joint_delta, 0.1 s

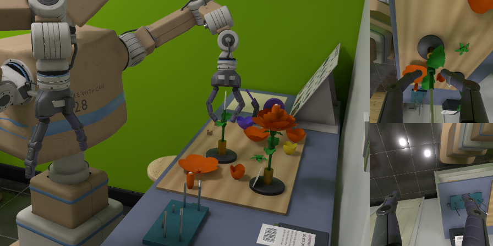R joints 163 40 -137 108 -84 47 48, 332 -363 236, 0 0 -100, 0 100 0, 126, tips 0 -74 146, 0 74 147. L joints 136 49 -120 112 -64 26 4, 407 267 142, 14 -27 -95, 89 46 0, 38, tips 0 27 146, 0 -27 147. Torso joints 387. Base. Camera 963 -981 651, -45 81 -36, 87 50 4

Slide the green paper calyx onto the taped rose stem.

Rt500500500i500500500 L520501505492482522493501t500501500i500500500 B500500500
